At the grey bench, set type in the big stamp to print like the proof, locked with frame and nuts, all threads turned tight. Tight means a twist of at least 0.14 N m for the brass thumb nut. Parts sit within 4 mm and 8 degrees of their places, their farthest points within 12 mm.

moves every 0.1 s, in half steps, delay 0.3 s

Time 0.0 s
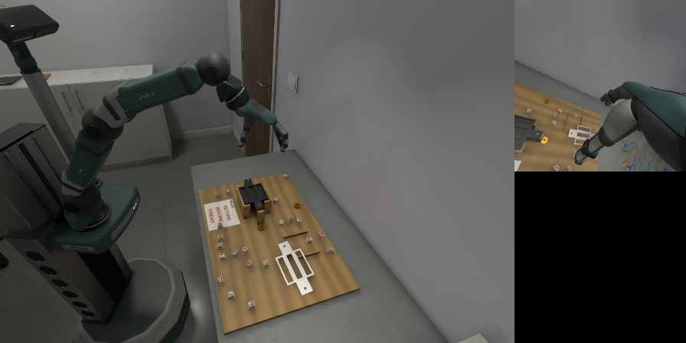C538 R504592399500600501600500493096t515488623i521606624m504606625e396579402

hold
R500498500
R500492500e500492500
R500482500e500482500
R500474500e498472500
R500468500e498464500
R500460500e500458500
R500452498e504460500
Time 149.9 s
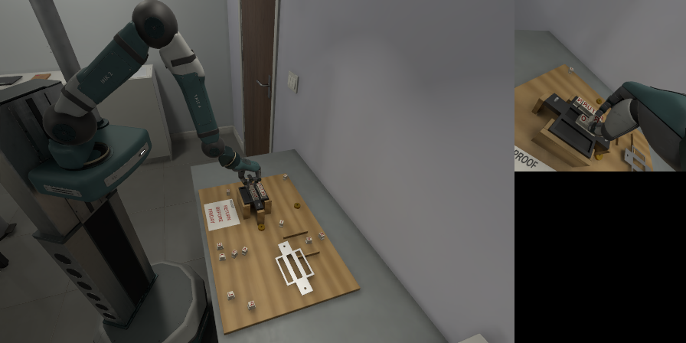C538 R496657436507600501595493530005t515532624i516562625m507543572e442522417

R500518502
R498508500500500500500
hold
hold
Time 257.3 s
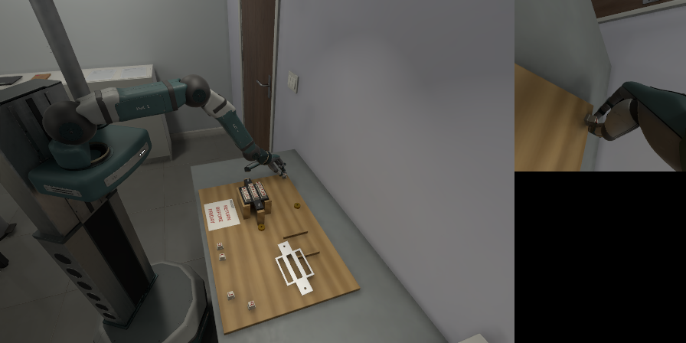C538 R534684484555581479537499593004t515531624i516557626m506543573e452569440

R506500497529554535500
R506500497533556531500
R504500498535558527500
R502502496536558521500
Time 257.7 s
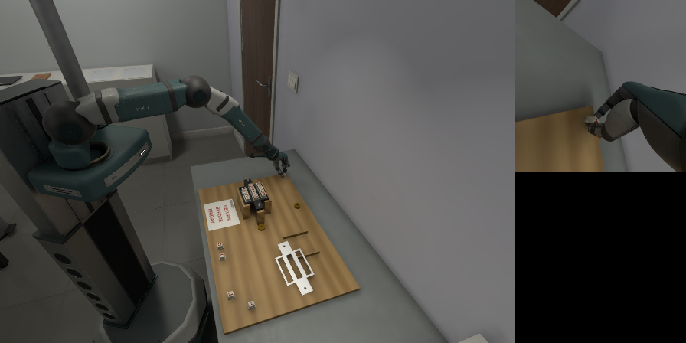C538 R534684484518597483568500574004t515531624i516556626m506543571e453570438

R501502494540558516500
R499502494542558514500
R499504494543556510500
R497506494547554506500
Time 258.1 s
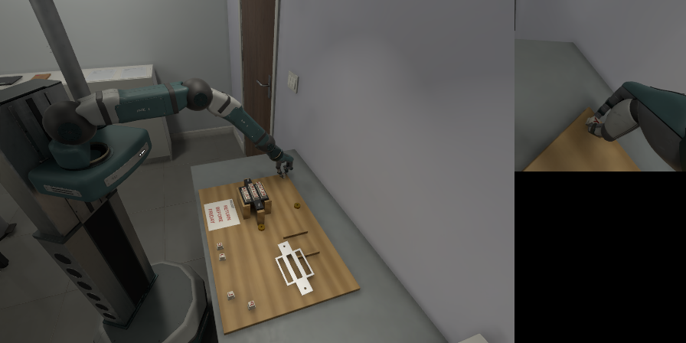C538 R533684484498600506592500539004t515531624i516556626m506543571e454570436

R497506494550552501500
R495508494554548495500
R495508494554540493500t501502500i500498500
R496506496536524495500t500501500i500499500
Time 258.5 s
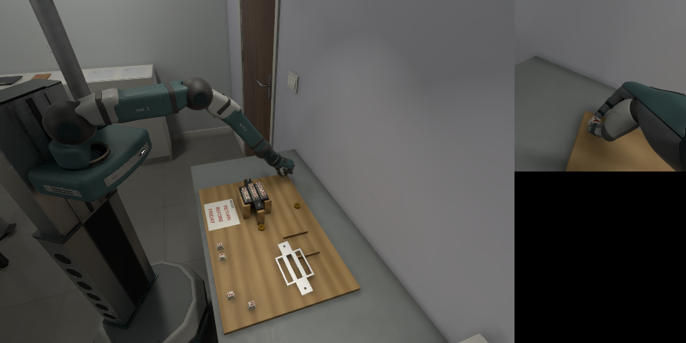C538 R533685484500592539600500499004t515531624i516556626m506543571e455570435

Rt500499500i500501500
R500500500t500497500i500503500
R500500500500500500500t500495500i500505500
Rt500492500i499512499m500500501
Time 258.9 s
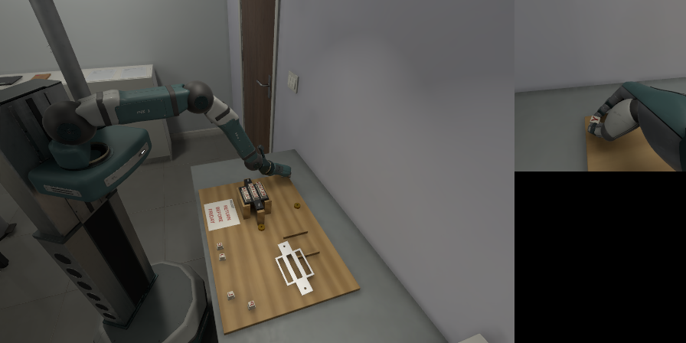C538 R533685484516576563597500475005t515530625i516557626m506543571e455573435

Rt500497500i499509499m500500502
Rt500500499m500500502
Rt500502500m500500502
Rt500502500
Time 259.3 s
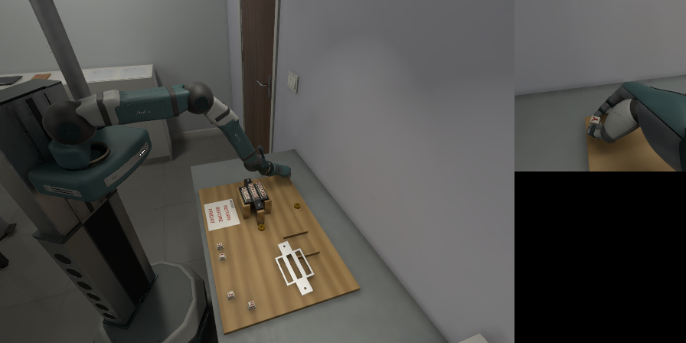C538 R533685484516576563597500475014t515524625i516564626m506543572e455573435

hold
hold
R503494506468478503500i500499500
R505488510438452506500
R505484512428436503500
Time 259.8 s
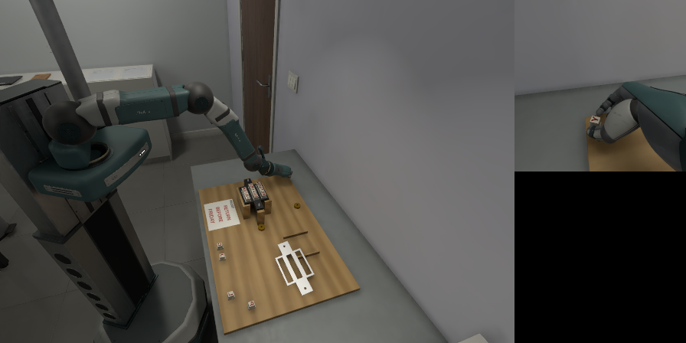C538 R533685484516576563597500475015t515526624i515568625m506543574e455573435

R503488512433430496500
R501490512439426488500
R497494510444424481500
R493496509449424475500
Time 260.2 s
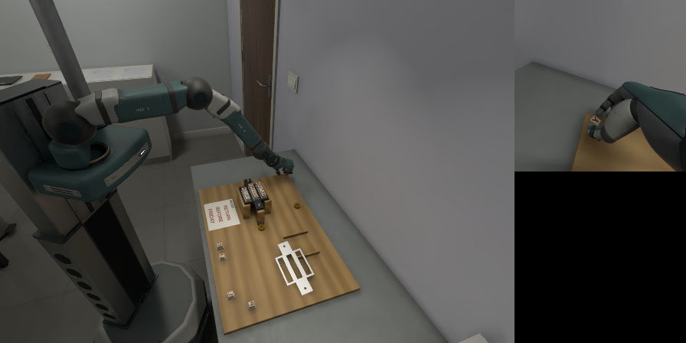C538 R533684485497597524598499518014t515526624i515567625m506543574e454570436

R491498509453424466500
R489502507458424458500
R486506503461428449500
R484508501464434441500
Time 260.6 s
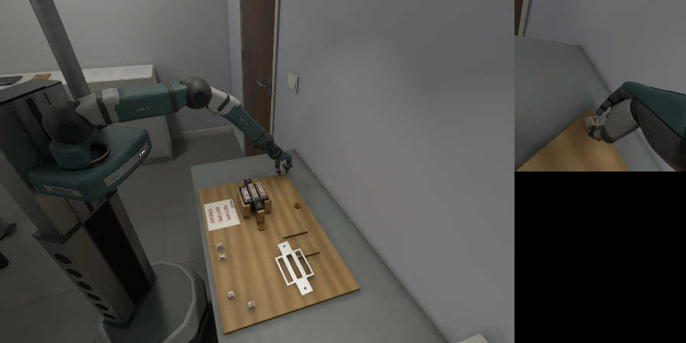C538 R533683486513598487573499568014t515526624i515567625m506543574e453570439

R486508499470444437500t500506500i500494500
R490506499482466458500t500502500i500498500
R496502498t500503499i500498499m500500499
Rt500505500i500495500m500500501
